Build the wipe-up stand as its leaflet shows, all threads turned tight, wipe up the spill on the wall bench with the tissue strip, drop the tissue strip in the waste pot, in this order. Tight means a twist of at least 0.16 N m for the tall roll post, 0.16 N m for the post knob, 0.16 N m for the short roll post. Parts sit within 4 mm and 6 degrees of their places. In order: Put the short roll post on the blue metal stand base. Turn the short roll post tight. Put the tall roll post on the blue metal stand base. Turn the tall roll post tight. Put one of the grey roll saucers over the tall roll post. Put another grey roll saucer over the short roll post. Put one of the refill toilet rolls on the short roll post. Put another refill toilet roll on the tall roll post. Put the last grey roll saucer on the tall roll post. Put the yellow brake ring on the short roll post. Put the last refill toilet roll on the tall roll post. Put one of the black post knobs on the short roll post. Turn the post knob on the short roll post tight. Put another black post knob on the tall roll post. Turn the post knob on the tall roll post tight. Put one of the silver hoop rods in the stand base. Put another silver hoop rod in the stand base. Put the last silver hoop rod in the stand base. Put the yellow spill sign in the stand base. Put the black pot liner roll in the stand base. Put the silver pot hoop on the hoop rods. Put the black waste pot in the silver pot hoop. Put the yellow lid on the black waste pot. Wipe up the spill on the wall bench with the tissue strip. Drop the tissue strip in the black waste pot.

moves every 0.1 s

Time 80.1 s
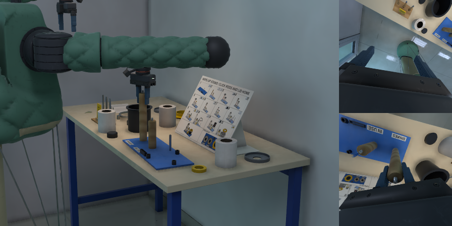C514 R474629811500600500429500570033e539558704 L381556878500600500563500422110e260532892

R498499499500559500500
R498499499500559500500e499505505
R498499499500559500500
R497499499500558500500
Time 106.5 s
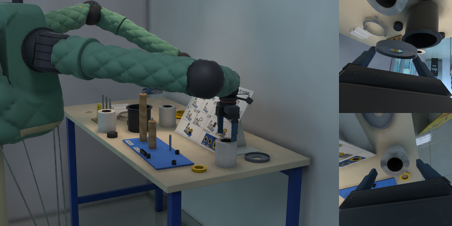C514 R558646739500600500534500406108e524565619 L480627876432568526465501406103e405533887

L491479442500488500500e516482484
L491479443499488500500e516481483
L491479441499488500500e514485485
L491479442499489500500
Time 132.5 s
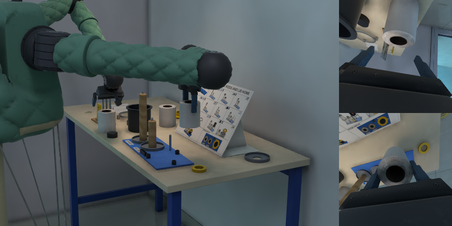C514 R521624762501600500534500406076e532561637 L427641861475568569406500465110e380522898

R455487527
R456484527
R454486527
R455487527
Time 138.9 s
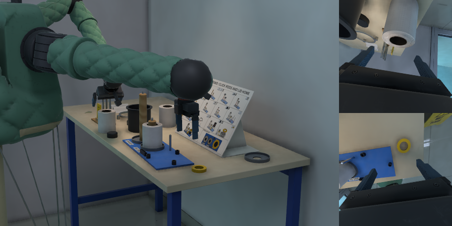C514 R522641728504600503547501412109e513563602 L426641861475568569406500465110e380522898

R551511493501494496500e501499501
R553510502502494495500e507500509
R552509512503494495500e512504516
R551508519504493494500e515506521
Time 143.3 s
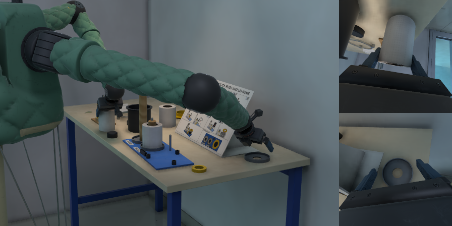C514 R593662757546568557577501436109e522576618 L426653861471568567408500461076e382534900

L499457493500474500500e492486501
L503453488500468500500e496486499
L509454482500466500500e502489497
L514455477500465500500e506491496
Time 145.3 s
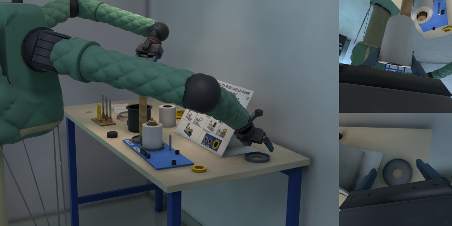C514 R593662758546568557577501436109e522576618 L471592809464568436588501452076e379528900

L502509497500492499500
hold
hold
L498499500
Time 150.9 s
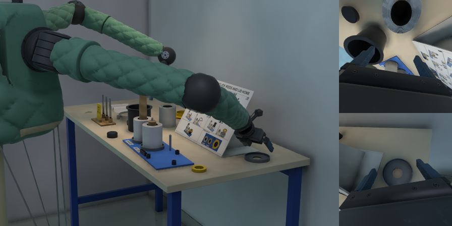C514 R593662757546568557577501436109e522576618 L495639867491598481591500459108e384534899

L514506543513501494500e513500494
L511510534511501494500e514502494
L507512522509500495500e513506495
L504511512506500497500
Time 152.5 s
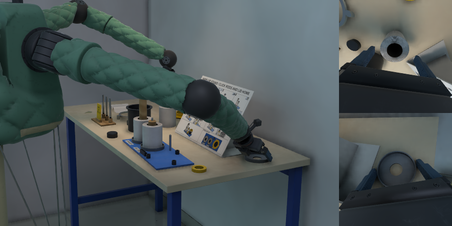C514 R593672757546568557577501436109e522581620 L501645883500600500591500458108e387533898

R498497499499500499460
R499498500499500500460
R499498500500500500460
R499499500500500500490
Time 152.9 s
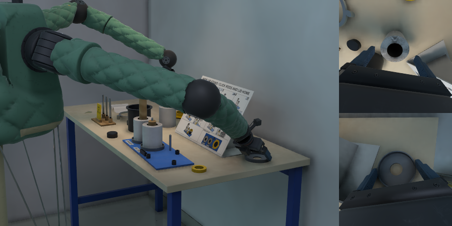C514 R593671757547568556577500436103e522581620 L501645883500600500591500458108e387533898

R498499499500500500490
R498499500500500500490
hold
hold
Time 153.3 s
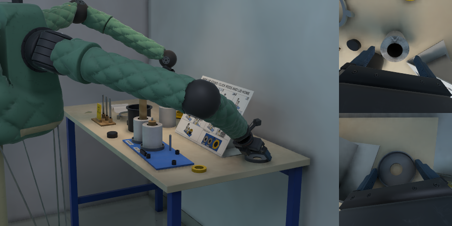C514 R592671757547568556577500436102e522581620 L501645883500600500591500458108e387533898

hold
hold
R498488500500499500500
R498475500499498501500e505485504
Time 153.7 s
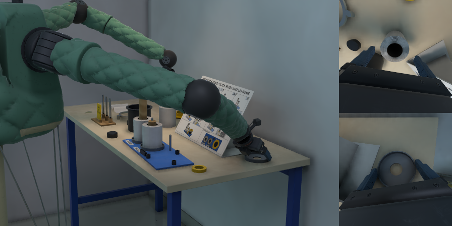C514 R592670757546568556577500437102e522580619 L501645883500600500591500458108e387533898

R498461500497495502500e505475501
R497451501496491503500
R496446501495490504500
R496445501494490504500
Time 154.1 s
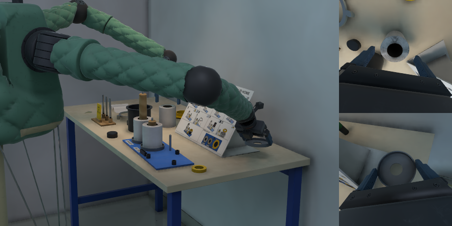C514 R592653757538573557583500445102e522569616 L501645883500600500591500458108e387533898

R496444501494489504500
R496443500494489503500
R497442500495489503500e504483505
R496443501495489503500
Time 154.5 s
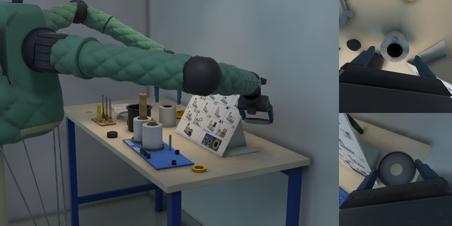C514 R591631757526579556591500458102e521561614 L501645883500600500591500458108e387533898

R495442502495489502500
R491445504495490501500
R483450509496490501500
R472456516496490501500
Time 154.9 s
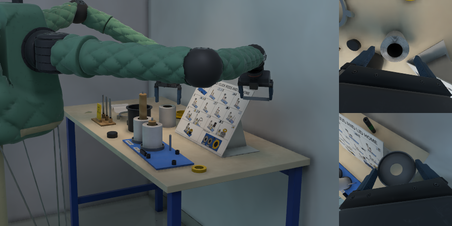C514 R587608759516583553596500472102e522556615 L501645883500600500591500458108e387533898

R462470523497490501500e510491519
R455481528498490501500
R452492529498490501500
R451498529499491500500
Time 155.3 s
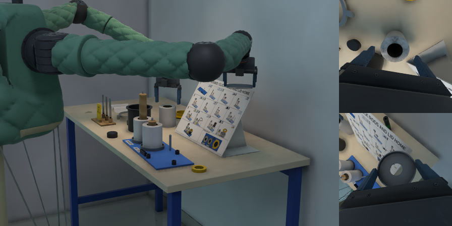C514 R570600769507585552599500486102e525553620 L501645883500600500591500458108e386533898

R450501529500491500500
R450503529501491500500e511499523
R448503529501491500500
R449502528502491500500
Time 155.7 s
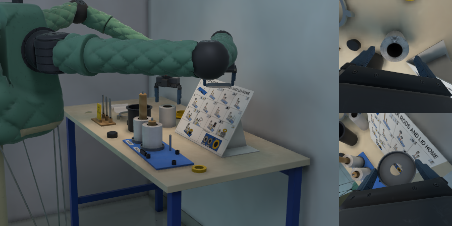C514 R550601781501585553600499499102e528552627 L501645883500600500591500458108e387533898

R448502526502491501500
R447502525503491501500
R447502524504491500500e510504524
R447502523504492500500e509504525
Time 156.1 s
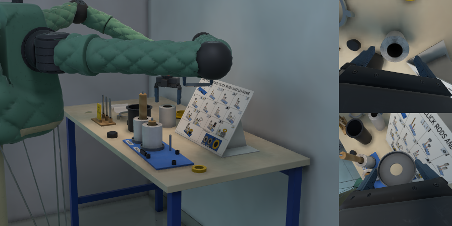C514 R529603792494583556599500511102e531554634 L501645883500600500591500458108e387533898

R445502522505492501500e509505525
R444503521505492501500e509509525
R445500521506492501500e509506525
R445501519506493502500e508506526
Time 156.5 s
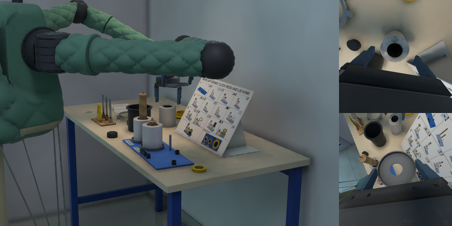C514 R507605801487579560597500522102e534555643 L501645883500600500591500458108e387533898

R445502518506493502500
R445502517506494502500
R447502517506494502500
R454503515506495502500
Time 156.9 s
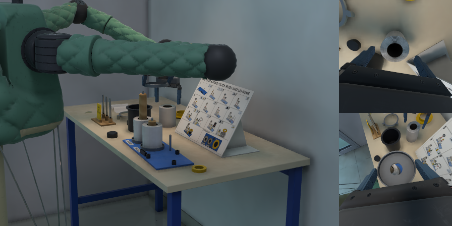C514 R485606808479573565595500531102e537559653 L501645883500600500591500458108e387533898

R463506512505497502500e505511522
R472508508504498502500e503510517
R482506505e502509513
R488503503502499500500
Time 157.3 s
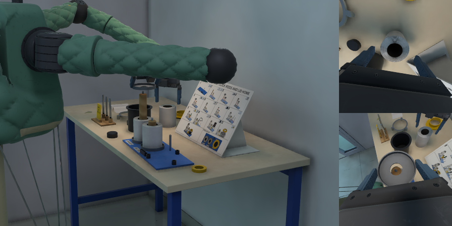C514 R474609812475569568594500534102e538562659 L501645883500600500591500458108e387533898

R494502501
hold
hold
hold
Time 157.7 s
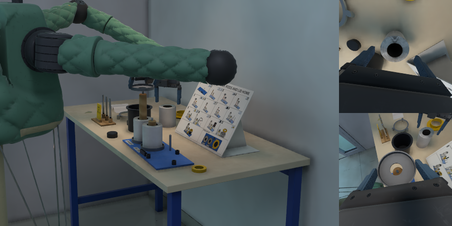C514 R473610812475568569594500534102e538564660 L501645883500600500591500458108e387533898

hold
hold
hold
hold
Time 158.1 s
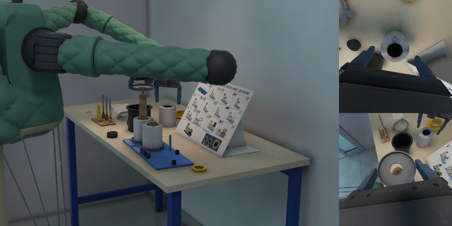C514 R473610812475568569594500534102e538564660 L501645883500600500591500458108e387533898

hold
R499501499
R499505498
R499513499
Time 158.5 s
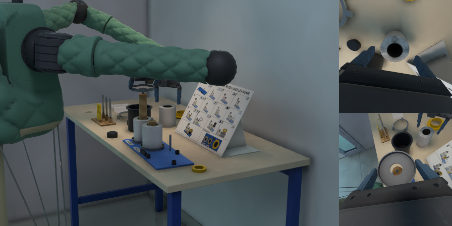C514 R473611812475568569594500534102e538564659 L501645883500600500591500458108e387533898

R499520500
R499529500
R499535500e499517505
R498539500
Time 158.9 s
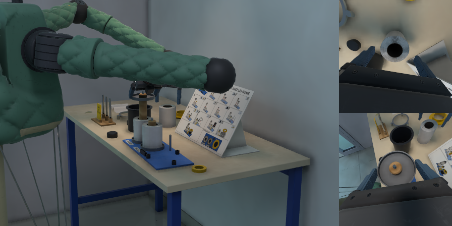C514 R473622812475568569594500535102e538571659 L501645883500600500591500458108e387533898

R498539500
R498539499
R498535499e498518506
R498526500e499513506
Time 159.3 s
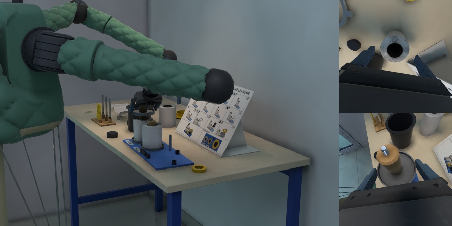C514 R473639811475568569594500535102e536579660 L501645883500600500591500458108e387533898

R498515500
R498507500
hold
hold
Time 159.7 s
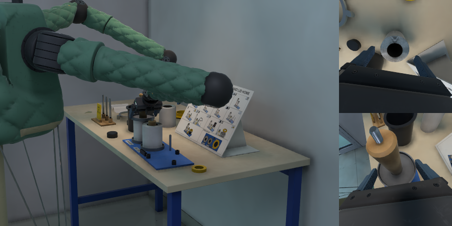C514 R473643811475568569594500534102e536582660 L501645883500600500591500458108e387533898

R499499500499500500510
hold
hold
hold
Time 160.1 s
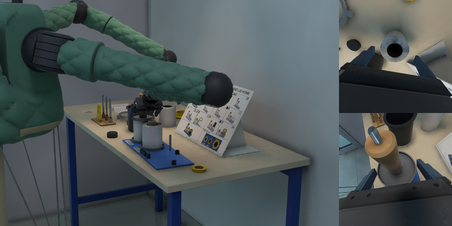C514 R473643811475568568594500535110e536582660 L501645883500600500591500458108e387533898

hold
hold
R501490494
R504481486
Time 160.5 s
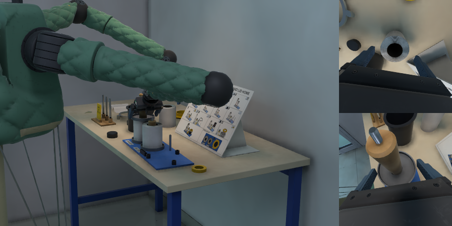C514 R473642811475568568594500534110e536581659 L501645883500600500591500458108e387533898

R507471478499500499500
R511468471497500499491e498471472
R519479464493500497500e496470470
R526497458489500496484e494475467
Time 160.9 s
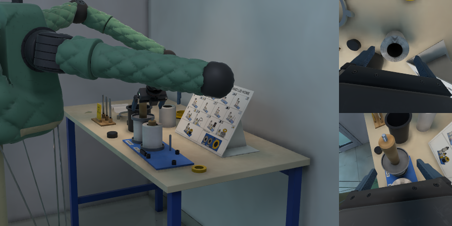C514 R479632799476572565594500534109e535570647 L501645883500600500591500458108e387533898

R530511454487500496500e491485467
R530516455487500496493e490491471
R530519454487499495500e490492473
R529520455487499495493e491493475
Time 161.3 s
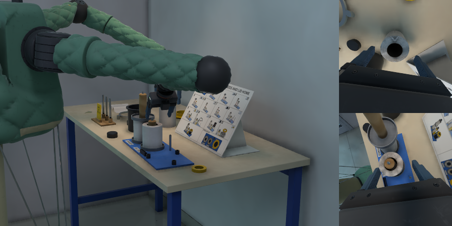C514 R492638780481583552594500535087e530565632 L501645883500600500591500458108e387533898

R529520455487500495500e490498477
R530520454487500495500e490496479
R529519455487500495500
R529519455487500495500
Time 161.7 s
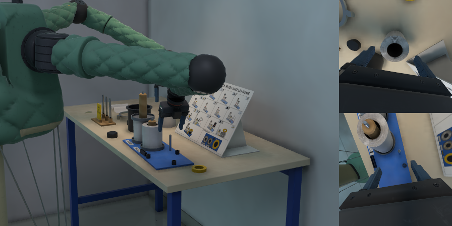C514 R505646761487592536594500535080e525563620 L501645883500600500591500458108e387533898

R530519456487500495500
R530519455487500495500
R530519454487500495500
R529518455487500495500e494499490
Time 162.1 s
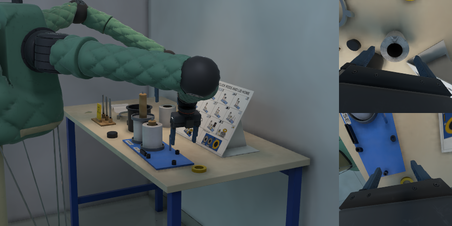C514 R518655743493598519594500535080e520563611 L501645883500600500591500458108e387533898

R527516458488500496500e496497494
R525514462489500496500
R519511470491500497500
R515509478493501497500
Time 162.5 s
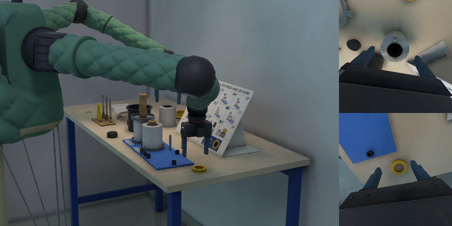C514 R528661727498600504594501535080e516562607 L501645883500600500591500458108e387533898

R510505485
R505502491497500498500
R502500495
hold
